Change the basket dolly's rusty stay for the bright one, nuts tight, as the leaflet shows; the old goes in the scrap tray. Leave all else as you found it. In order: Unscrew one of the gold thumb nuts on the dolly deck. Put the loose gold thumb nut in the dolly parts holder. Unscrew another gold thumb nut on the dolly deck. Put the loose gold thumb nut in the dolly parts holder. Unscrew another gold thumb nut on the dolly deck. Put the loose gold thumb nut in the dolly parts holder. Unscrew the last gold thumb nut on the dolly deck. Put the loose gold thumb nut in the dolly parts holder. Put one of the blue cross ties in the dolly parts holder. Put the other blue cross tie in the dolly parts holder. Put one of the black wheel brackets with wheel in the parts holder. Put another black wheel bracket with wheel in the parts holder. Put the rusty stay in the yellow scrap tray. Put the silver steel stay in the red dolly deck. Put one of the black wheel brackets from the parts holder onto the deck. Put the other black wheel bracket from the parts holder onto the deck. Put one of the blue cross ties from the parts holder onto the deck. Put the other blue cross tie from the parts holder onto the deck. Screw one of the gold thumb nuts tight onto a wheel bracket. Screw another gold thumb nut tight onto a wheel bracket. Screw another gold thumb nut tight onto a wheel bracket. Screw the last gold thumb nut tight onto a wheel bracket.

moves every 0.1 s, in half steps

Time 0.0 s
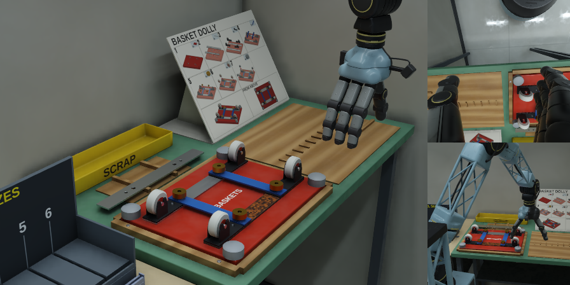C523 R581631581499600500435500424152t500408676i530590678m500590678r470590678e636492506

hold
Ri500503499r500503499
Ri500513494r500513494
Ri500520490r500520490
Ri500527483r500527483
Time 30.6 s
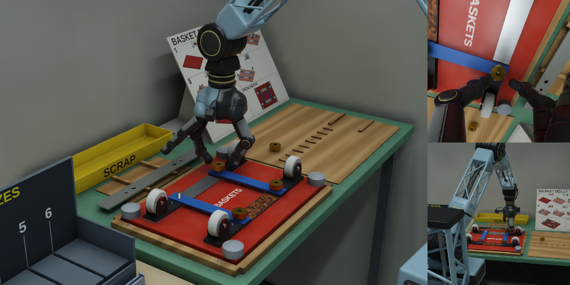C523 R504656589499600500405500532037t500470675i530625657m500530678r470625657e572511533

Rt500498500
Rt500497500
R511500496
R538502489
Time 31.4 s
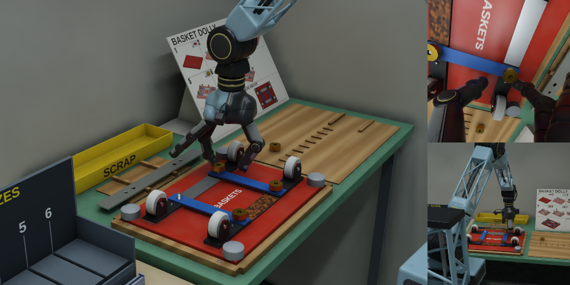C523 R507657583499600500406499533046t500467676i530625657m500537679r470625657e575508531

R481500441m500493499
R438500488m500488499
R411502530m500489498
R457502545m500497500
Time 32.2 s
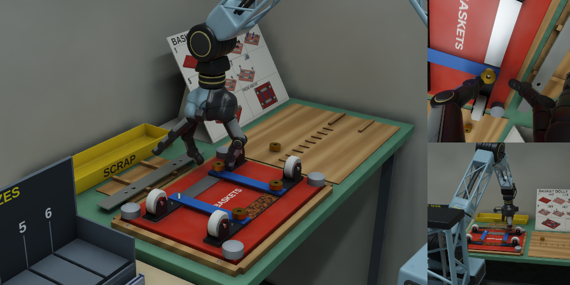C523 R499657588500600499406500533047t500460677i530625657m500530678r470625657e570514535

R588498467t500509499
R543496453t500502500
R483500451t500499500
R477504434m500496499
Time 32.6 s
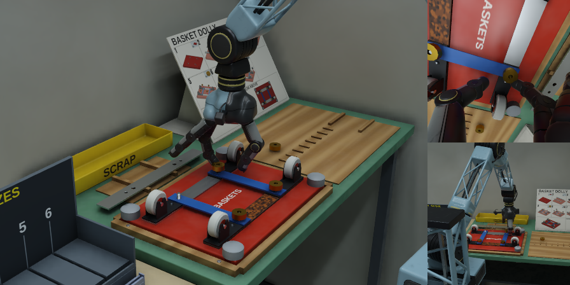C523 R507657584499600500406499533044t500468676i530625657m500536679r470625657e574508530

R481498439m500494498
R440498485m500489498
R411502531m500489498
R457504547m500498500
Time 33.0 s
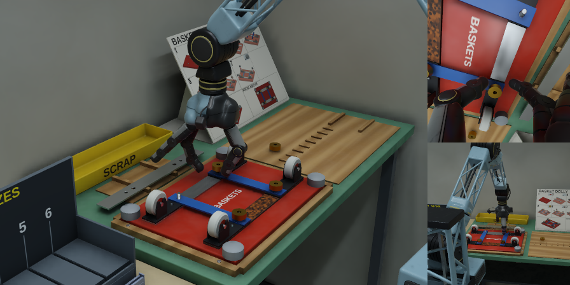C523 R496657579500600500405500532039t500467676i530625657m500529678r470625657e568510529

R517500549m500501500
R521498567
R518500562t500507499
R560500515t500510498
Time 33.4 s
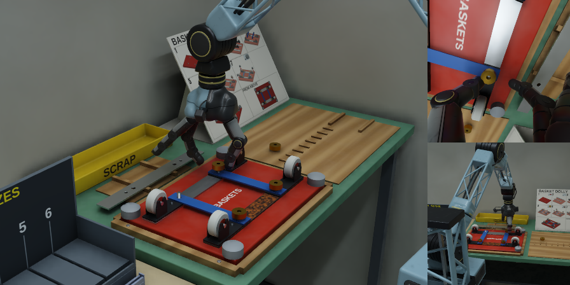C523 R499657589500600499406500533045t500462677i530625657m500530678r470625657e569514534

R589498469t500509498
R543496453t500502499
R483500451t500499500
R477504434
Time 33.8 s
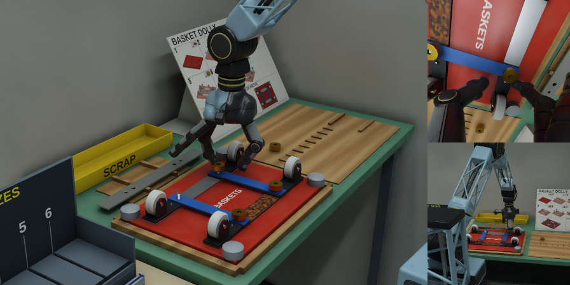C523 R507657584499600500406499533043t500468675i530625657m500535678r470625657e574508530

R482498438
R440498485m500490499
R411502531m500490499e456544526
R457504547m500498500
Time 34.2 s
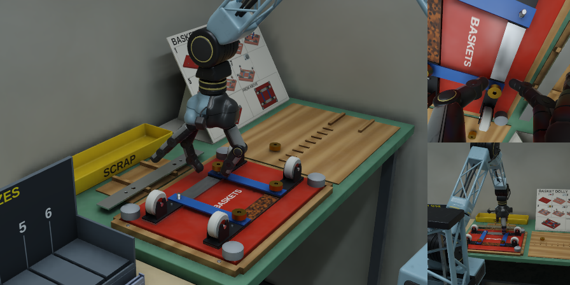C523 R496657579500600500405500532039t500467675i530625657m500530678r470625657e568510529

R518498551m500501500
R522498569
R506502566t500506499
R523502528t500510499
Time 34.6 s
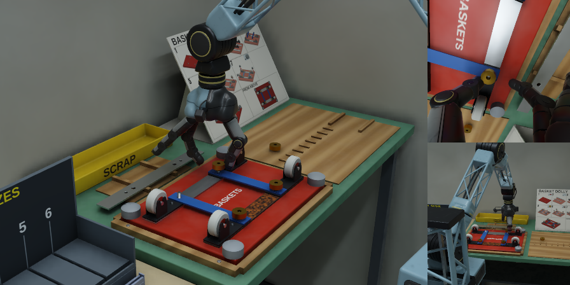C523 R499657590500600499406500533046t500461677i530625657m500530678r470625657e569514535

R544498493t500510499
R538496487t500505499
Rt500501500
Rt500498500
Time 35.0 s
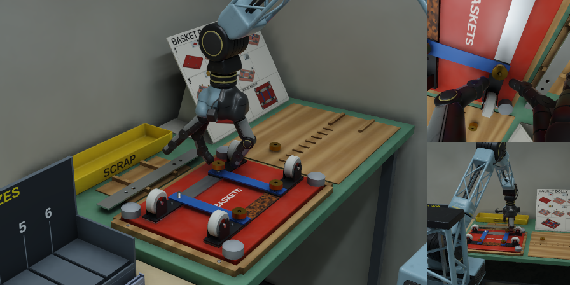C523 R504657589500600500405500532038t500469675i530625657m500531678r470625657e573511534

hold
R499500496500514500500
R496500489501552502500
R493500481503584501500t500501500m500499500
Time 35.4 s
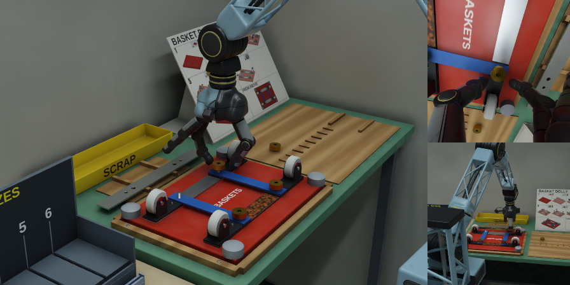C523 R504657588499600500408500539040t500467676i530625657m500531678r470625657e571511532

R493498479503598503500t500504500m500496500
R491498480505596502500m500495500
R493498481503584501500t500504500m500495500
R495498487503550501500t500499500m500495500
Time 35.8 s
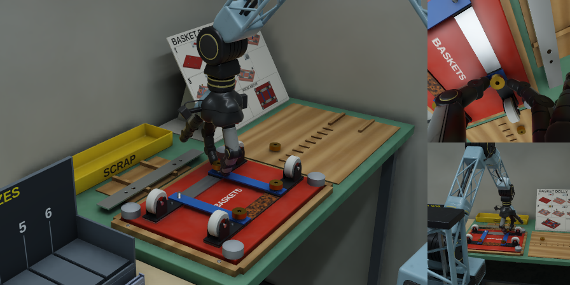C523 R503657584498600502453497588033t500470676i530625657m500527678r470625657e564508522

Rm500495500
R503498501m500495500
Rm500495500
Rt500503500i500499501m500496499r500499501
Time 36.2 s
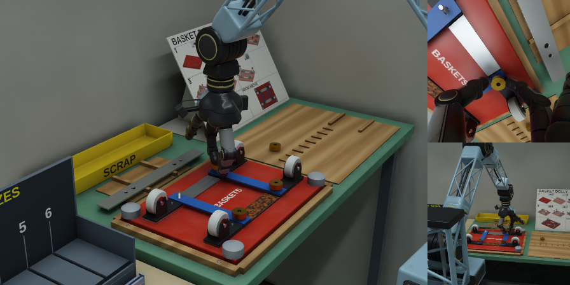C523 R502656583498600503466496594030t500469676i530625657m500522679r470625657e563508521

R500500500500488500500t500507498i500496504m500491496r500496503
R500500500500450500500t500511497i500493506m500485494r500493506
R502500499499414498500t500510497i500491507m500484493r500493506
R501498497497398499500t500509498i500491507m500483494r500492506
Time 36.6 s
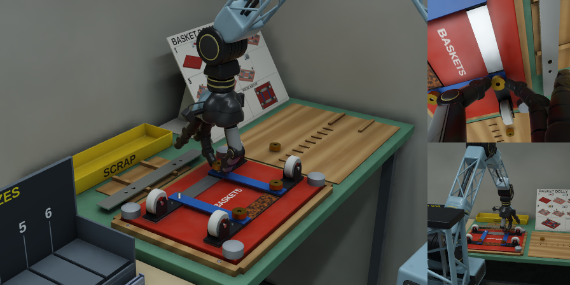C523 R502657583498600503432497573022t500474675i530614666m500520677r470618663e566508524

R501498497498396501500i500494504r500492506
R502498499498396501500i500497502r500492506
R502498499498396501500r500492505e546510545
R500496500500396500500r500492505
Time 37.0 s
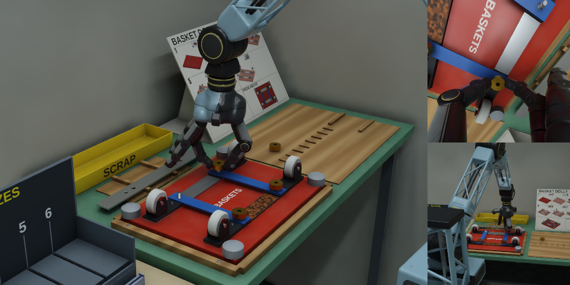C523 R502656583497600500400497507022t500474675i530605672m500520677r470607670e575509533

R501490502500398500500
R500486500498416501500i500502498r500494503
R501490502498454501500
Rt500509497r500495502
